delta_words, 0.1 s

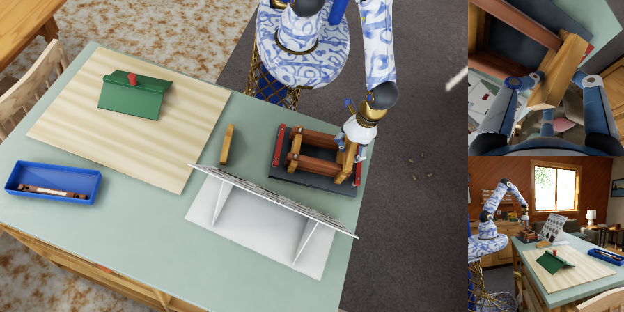R 410 911 571, 1 100 -1, 97 -1 -23, 31, tips 0 -11 148, 23 19 147, -23 19 147. Base. Camera 1022, 6 86 50, 100 -7 0

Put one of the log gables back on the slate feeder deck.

R down 3 away 1 tipright 1 close 15t500524485i496483497m504483496 B500500500
